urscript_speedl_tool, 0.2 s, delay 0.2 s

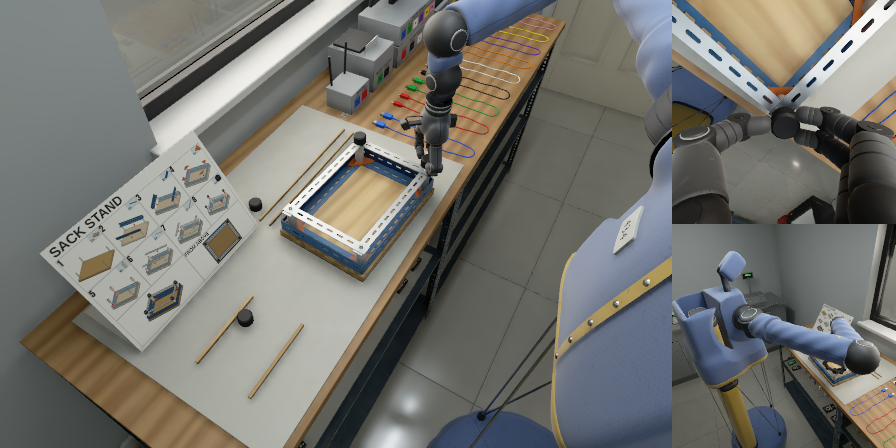R 221 857 914, 0 100 6, -7 -6 100, 26, tips 0 -25 158, 15 23 160, -15 23 160. Base. Camera 987, -2 77 64, 100 2 0

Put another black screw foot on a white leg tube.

speedl(in_tool([0.003, -0.001, 0.017, 0.00, 0.00, 0.00]), a=5)
rq_move(237)
set_thumb([0.000, 0.000, 0.000])
set_index([0.000, 0.000, 0.000])
set_middle([0.000, 0.000, 0.000])
set_base([0.000, 0.000, 0.00])
